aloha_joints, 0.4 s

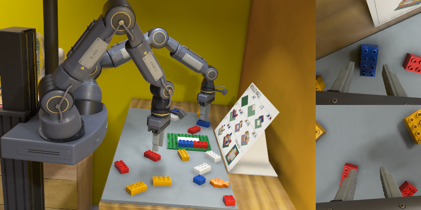R joints -24 41 -6 112 -26 36 57, 408 -85 100, 0 0 -100, -29 -96 0, 39. L joints 14 59 -10 55 -12 61 -40, 604 396 64, -1 0 -100, -44 -90 1, 48. Torso joints 548. Base. Camera 475 -1299 666, -6 95 -32, 99 9 7
[0.253, 1.025, -0.177, 0.961, -0.204, 1.059, -0.698, 0.43, -0.412, 0.713, -0.111, 1.954, -0.448, 0.636, 1.002, 0.35, 0.548, 0.000, 0.000, 0.000]

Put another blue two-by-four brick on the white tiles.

[0.256, 1.026, -0.176, 0.973, -0.206, 1.036, -0.702, 0.43, -0.412, 0.713, -0.111, 1.954, -0.448, 0.636, 1.002, 0.35, 0.548, 0.000, 0.000, 0.000]
